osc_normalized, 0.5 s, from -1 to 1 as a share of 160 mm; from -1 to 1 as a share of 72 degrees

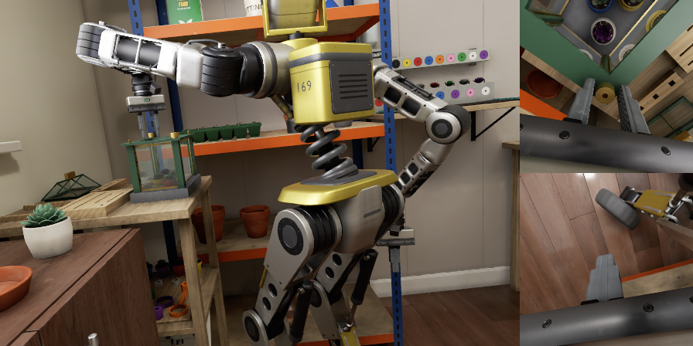R -24 -270 528, -8 11 -99, 64 77 3, 0. L 499 240 1006, 0 0 -100, 14 99 0, 31. Base. Camera -625 618 1033, 81 -57 -17, -59 -80 -10

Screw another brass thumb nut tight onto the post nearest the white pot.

[0.000, 0.000, 0.000, 0.000, 0.000, 0.000, 1.00, 0.000, 0.000, 0.000, -0.001, 0.000, 0.807, 0.44, 0.000, 0.000, 0.000]
